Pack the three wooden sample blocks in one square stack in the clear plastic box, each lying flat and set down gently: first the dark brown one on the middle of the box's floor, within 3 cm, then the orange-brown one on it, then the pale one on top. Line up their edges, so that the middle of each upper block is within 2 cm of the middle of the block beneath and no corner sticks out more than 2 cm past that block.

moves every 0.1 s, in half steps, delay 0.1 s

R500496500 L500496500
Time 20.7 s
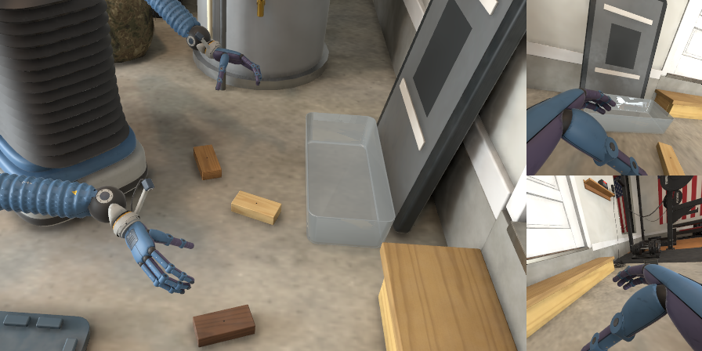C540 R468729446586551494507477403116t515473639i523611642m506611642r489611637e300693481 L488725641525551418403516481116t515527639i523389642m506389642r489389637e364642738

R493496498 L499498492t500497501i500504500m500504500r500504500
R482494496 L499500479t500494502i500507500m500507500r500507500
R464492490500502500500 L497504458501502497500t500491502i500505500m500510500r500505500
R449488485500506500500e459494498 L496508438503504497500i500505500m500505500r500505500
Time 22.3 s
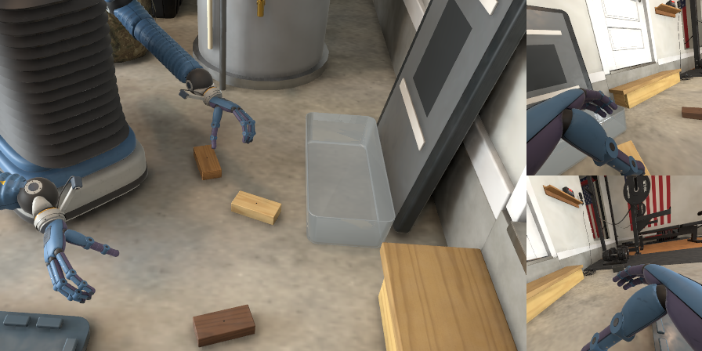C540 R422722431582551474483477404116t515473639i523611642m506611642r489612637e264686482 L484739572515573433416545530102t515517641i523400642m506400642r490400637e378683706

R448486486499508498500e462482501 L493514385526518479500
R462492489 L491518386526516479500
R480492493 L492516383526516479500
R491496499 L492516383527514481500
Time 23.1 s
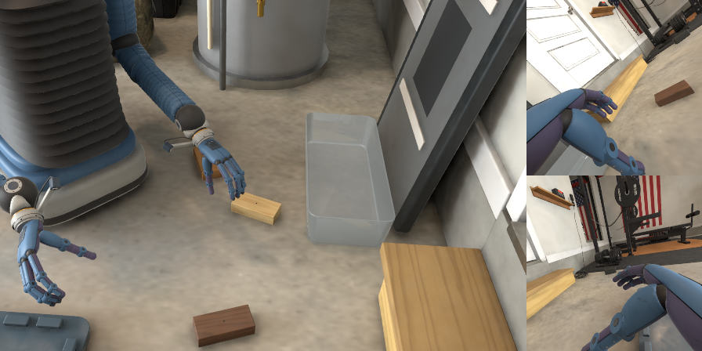C540 R411720427581550470479478405116t515473639i523611642m506611642r489612637e254681483 L482748524527588462441547566102t515517641i523400642m506400642r490400637e388704666

L490518382529512481500e568522413
L490516384529512481500e594514422
L490518384526510479500e609508421
L490518384526510479500e620500414
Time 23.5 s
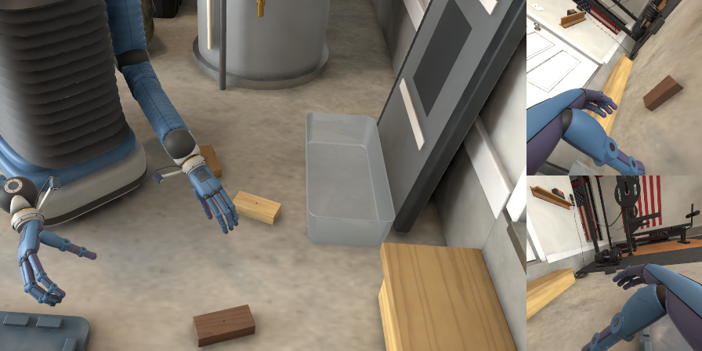C540 R412720427581550470479477405116t515473639i523611642m506611642r489612637e254682483 L481753500538590478454539580102t515517641i523400642m506400642r490400637e399709646

L490520384529510481500e624492404
L490518384529512481500e626480393
L493522385529510481500e598476380
L494524387527510481500e550476366
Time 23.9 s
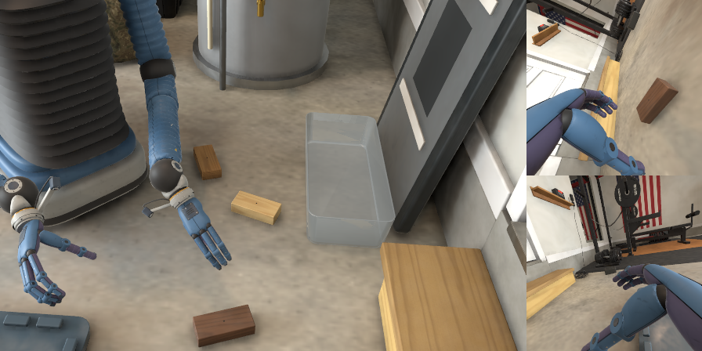C540 R412720427581550470479477405116t515473639i523611642m506611642r489612637e254682483 L480758476551586493466528590102t515517641i523400642m506400642r490400637e424708626

L494528389522508485500e515476364
L498530394517506489500
L504536415512504493500
L507540440505504496500
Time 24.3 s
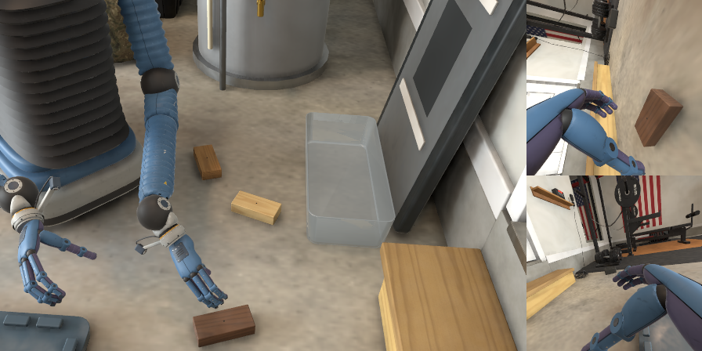C540 R412720427581550470479478405116t515473639i523611642m506611642r489612637e254681483 L480765454560580504472516595102t515517641i523400642m506400642r490400637e431702598

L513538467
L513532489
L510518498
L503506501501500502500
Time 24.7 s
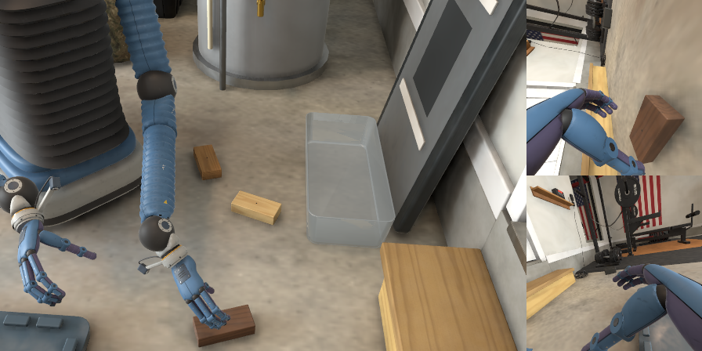C540 R411720427581550470479478405116t515473639i523611642m506611642r489612637e254681483 L483773448561579505473515595102t515517641i523400642m506400642r490400637e430699586

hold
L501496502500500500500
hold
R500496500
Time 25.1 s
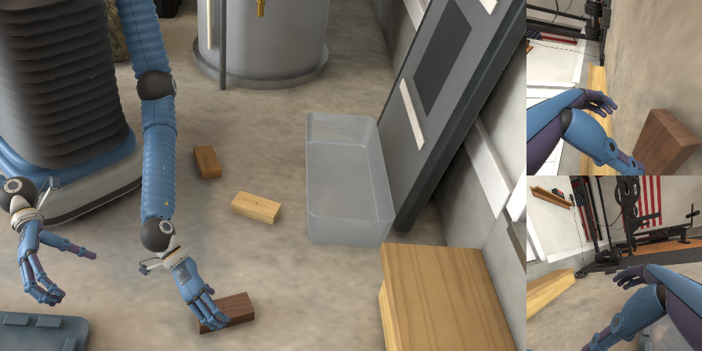C540 R411720427581550470479478405116t515473639i523611642m506611642r489612637e254681483 L483773448561579505473515595102t515517641i523400642m506400642r490400637e430699585

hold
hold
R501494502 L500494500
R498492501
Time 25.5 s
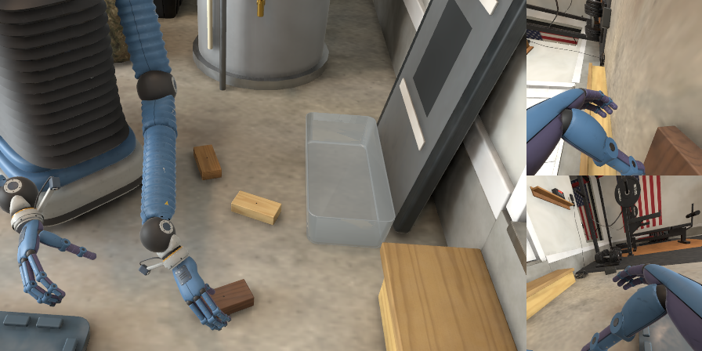C540 R411720427581550470479478405116t515473639i523611642m506611642r489612637e254681483 L483773448561579505473515595102t515517641i523400642m506400642r490400637e430699585

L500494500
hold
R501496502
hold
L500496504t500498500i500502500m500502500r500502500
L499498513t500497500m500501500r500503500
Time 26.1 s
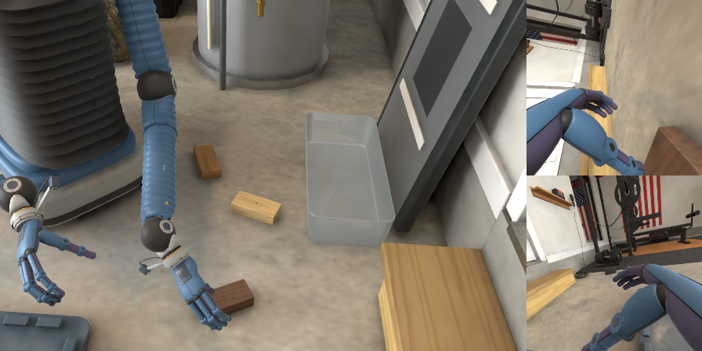C540 R411720427581550470479478405116t515473639i523611642m506611642r489612637e254681483 L483773448561579505473515595102t515517641i523400642m506400642r490400637e430699585

L500500528500496500500t500490502i499506501m500503500
L500504545500492500500t500498500i500502500
L500508558500488500500t500494501i500504500m500503500
L502518568500484500500t500504499i500499500m500501500
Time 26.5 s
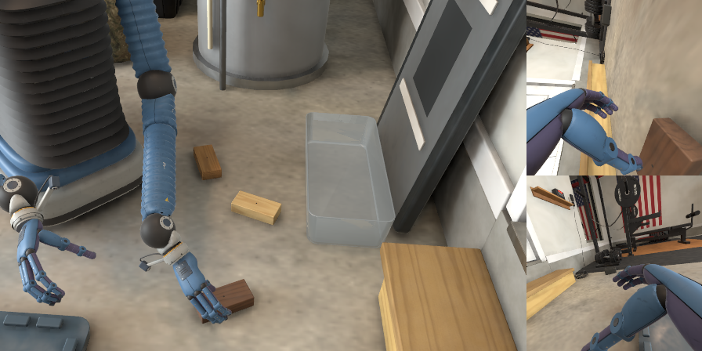C540 R411720427581550470479478405116t515473639i523611642m506611642r489612637e254681483 L483774454561579506471515595091t515510643i523405643m506403642r490402637e430700590

L507526564499484498500t500503499e492512535
L513538546499490498500i500498500
L519544523500494500500
L519544510
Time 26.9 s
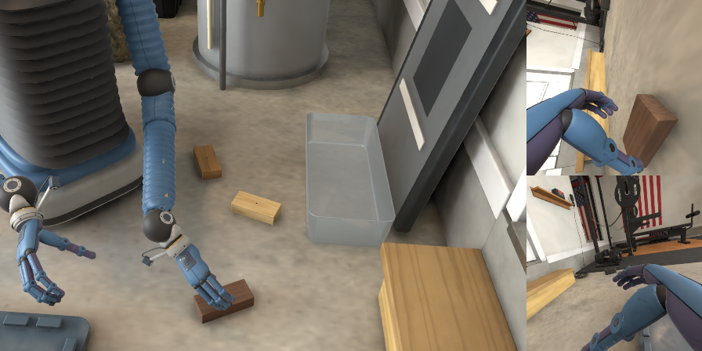C540 R411720427581550470479478405116t515473639i523611642m506611642r489612637e254681483 L484780466560579512462515591094t515513641i523404643m506404642r490402637e428703598

L517536504
L512526504
L509516501
hold
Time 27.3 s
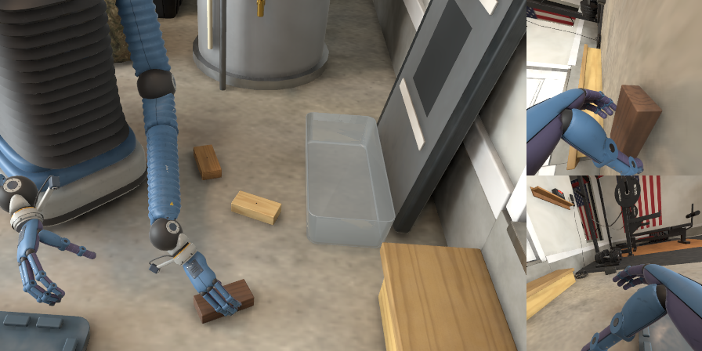C540 R411720427581550470479478405116t515473639i523611642m506611642r489612637e254681483 L488789468560579513461515591094t515513641i523404642m506404642r490402637e428702595

hold
hold
hold
Lt500498503i500503500m500504500r500504500
Lt500493500i500507500m500507500r500507500
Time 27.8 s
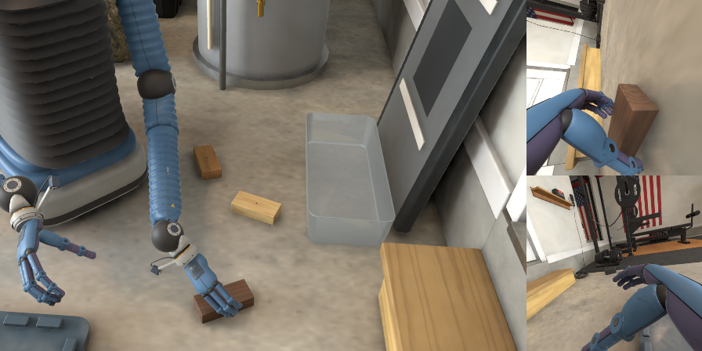C540 R411720427581550470479478405116t515473639i523611642m506611642r489612637e254681483 L488790468560579513461515591094t515513641i523404642m506404642r490402637e429702594

Lt500489500i500509500m500510500r500510500
Lt500489499i500510500m500511500r500511500
Li500510500m500511500r500511500
Li500505500m500501500r500505500
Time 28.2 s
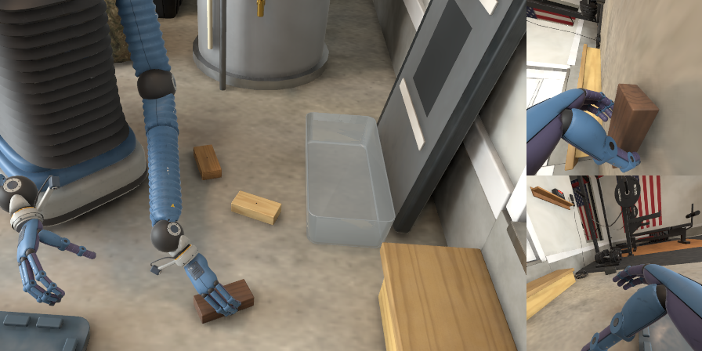C540 R411720427581550470479478405116t515473639i523611642m506611642r489612637e254681483 L488790468560579513461515591076t515505645i523413642m506414642r490413637e429702594

Lt500501501i500501499m500502499r500504500
Lt500491505i499508499m500506498
Lt500484506i499513499m500510498
Lt500479504i499513498m500509498
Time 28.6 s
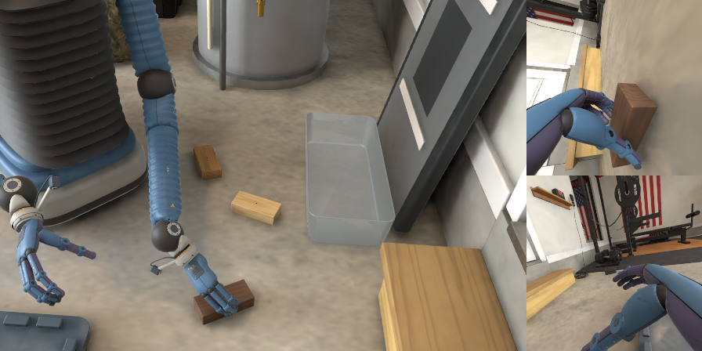C540 R411720427581550470479478405116t515473639i523611642m506611642r489612637e254681483 L488790468560579513461515591078t515508644i523415642m506414642r490420637e429702594

L500488500i499513498
L500476500t499486501i499513498m500509498
L500456500
L500436500
